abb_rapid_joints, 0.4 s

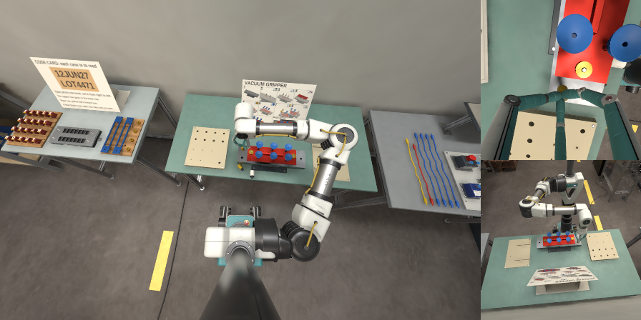R joints 109 28 -96 116 102 -85 -68, 513 -11 121, 1 0 -100, -90 44 -1, 1, tips 0 -5 200, 8 3 199, -6 3 199. Torso joints 298. Base. Camera 100 -5 957, 36 1 -93, 1 -100 0
MoveAbsJ [109.5,28.4,-96.0,115.7,101.7,-85.3,-67.9], vmax, fine, tool0;
g_MoveTo 0.8;
Set_thumb [0.0,-5.3,200.0];
Set_index [8.1,3.2,198.9];
Set_middle [-5.8,2.5,199.3];
Set_torso [297.6];
Set_base [0.0,0.0,0.0];

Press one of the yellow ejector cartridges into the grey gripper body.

MoveAbsJ [108.8,28.2,-97.5,115.7,100.8,-84.2,-68.1], vmax, fine, tool0;
g_MoveTo 0.0;
Set_thumb [0.0,-3.9,199.1];
Set_index [2.4,1.7,199.2];
Set_middle [-2.6,1.5,199.1];
Set_torso [295.1];
Set_base [-0.1,0.0,0.0];
